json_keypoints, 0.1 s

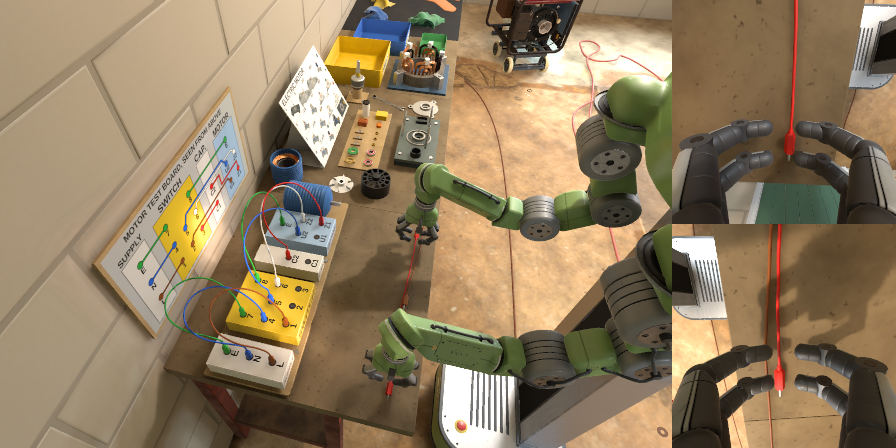R 444 -199 34, 5 4 -100, 100 1 5, 21, tips 18 -18 131, 18 18 131, -18 19 131, -18 -18 131. L 453 246 37, 2 -4 -100, -100 -1 -2, 21, tips 18 19 131, 18 -19 131, -18 -19 130, -18 19 131. Base. Camera 478 630 1042, 17 -63 -76, -97 -24 -1
{"right": {"points": [438.0, -203.7, 153.4, 423.2, -198.6, 32.6, 464.1, -198.4, 34.6], "thumb": [18.4, -18.4, 130.8], "index": [18.4, 18.5, 130.7], "middle": [-18.4, 18.7, 130.6], "ring": [-18.4, -18.4, 130.7]}, "left": {"points": [450.5, 250.5, 157.4, 432.6, 245.7, 37.0, 474.0, 246.2, 38.0], "thumb": [18.2, 18.6, 130.6], "index": [18.4, -18.8, 130.5], "middle": [-18.4, -18.8, 130.5], "ring": [-18.4, 18.5, 130.8]}, "base": [0.0, 0.0, 0.000]}

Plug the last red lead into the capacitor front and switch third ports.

{"right": {"points": [436.4, -199.3, 149.0, 416.4, -198.1, 28.9, 457.5, -198.9, 29.1], "index": [18.4, 18.3, 130.6], "middle": [-18.4, 19.2, 131.1], "ring": [-18.4, -18.3, 130.7]}, "left": {"points": [443.8, 248.3, 150.9, 423.2, 247.7, 30.9, 464.6, 247.0, 30.9], "thumb": [18.1, 19.0, 131.3], "index": [18.4, -19.3, 131.0], "middle": [-18.4, -19.2, 130.8], "ring": [-18.4, 18.6, 131.5]}, "base": [0.0, 0.1, 0.000]}
